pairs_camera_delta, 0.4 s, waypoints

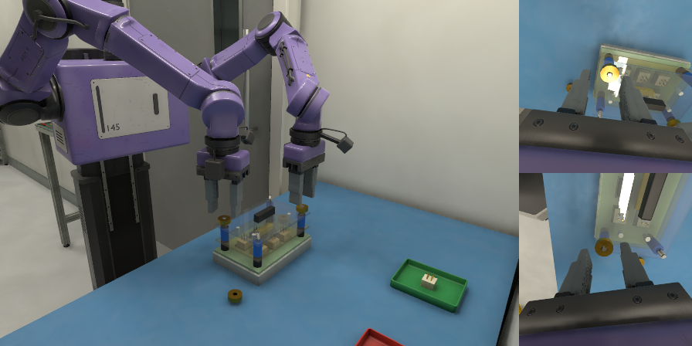R -73 72 735, -1 94 35, 93 13 -33, 42. L 96 49 803, -1 94 35, -64 26 -72, 42. Base. Camera 457, 1 -94 -35

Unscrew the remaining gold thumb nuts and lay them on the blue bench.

R: position x=-2 y=+22 z=+11 rotation rx=+0.3 ry=+0.7 rz=+0.2 | L: position x=+0 y=+25 z=+2 rotation rx=-0.4 ry=+5.6 rz=+2.2 | base forward=+0 left=+0 turn_left=+0.0
